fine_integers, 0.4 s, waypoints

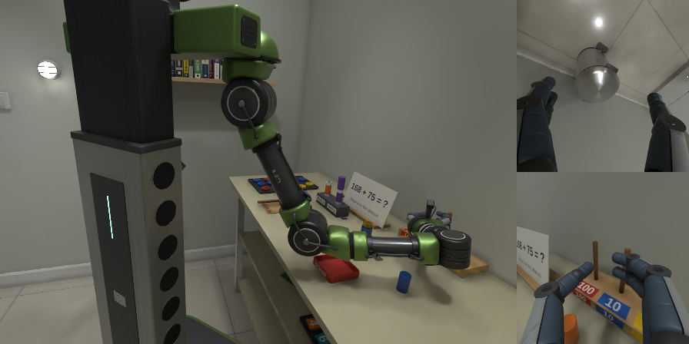R 444 -693 919, 99 -15 -4, -15 -98 12, 26, tips 0 -22 145, 12 21 146, -12 21 146. L 442 583 644, -15 26 -95, -95 23 21, 126, tips 0 75 145, 12 -74 147, -12 -74 147. Base. Camera -537 -591 1292, 84 46 -30, 49 -87 5
44363,-69293,91938,21398,-343,20359,2579,0,-2198,14517,1152,2112,14648,-1151,2071,14641,44152,58349,64383,-18695,24352,4635,12610,0,7518,14543,1152,-7409,14653,-1151,-7409,14653,0,0,0

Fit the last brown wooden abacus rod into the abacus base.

46275,-52690,93527,25006,-1825,15330,2558,0,-2207,14513,1151,2095,14609,-1151,2081,14635,44186,58386,64338,-18703,24365,4622,12610,0,7519,14542,1151,-7410,14652,-1151,-7410,14652,-2,2,-1
